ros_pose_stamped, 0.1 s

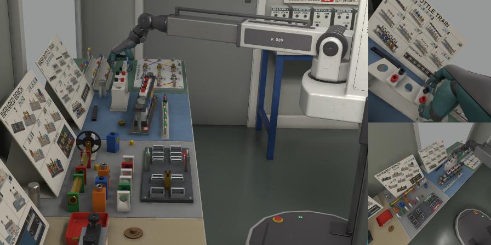R 904 -37 133, 0 0 -100, 96 29 0, 50, tips 15 15 122, 24 80 123, 6 80 123, -9 32 79, -18 32 70. Base. Camera 61 2127 849, 23 -90 -38, -96 -26 3
pose: {position: {x: 0.9035, y: -0.0372, z: 0.1328}, orientation: {x: -0.594, y: -0.804, z: 0.000, w: 0.001}}
gripper: {position: 0.0501}
thumb: {thumb_x: 0.0148, thumb_y: 0.0152, thumb_z: 0.1223}
index: {index_x: 0.0240, index_y: 0.0801, index_z: 0.1233}
middle: {middle_x: 0.0064, middle_y: 0.0803, middle_z: 0.1228}
ring: {ring_x: -0.0086, ring_y: 0.0316, ring_z: 0.0786}
little: {little_x: -0.0179, little_y: 0.0320, little_z: 0.0705}
base: {forward: 0.0000, left: 0.0000, turn_left: 0.000}

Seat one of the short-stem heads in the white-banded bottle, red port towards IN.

pose: {position: {x: 0.9032, y: -0.0379, z: 0.1219}, orientation: {x: -0.594, y: -0.804, z: 0.000, w: 0.001}}
gripper: {position: 0.0499}
thumb: {thumb_x: 0.0149, thumb_y: 0.0153, thumb_z: 0.1223}
index: {index_x: 0.0240, index_y: 0.0803, index_z: 0.1233}
middle: {middle_x: 0.0064, middle_y: 0.0804, middle_z: 0.1227}
ring: {ring_x: -0.0089, ring_y: 0.0307, ring_z: 0.0776}
little: {little_x: -0.0174, little_y: 0.0321, little_z: 0.0709}
base: {forward: 0.0000, left: -0.0001, turn_left: 0.000}
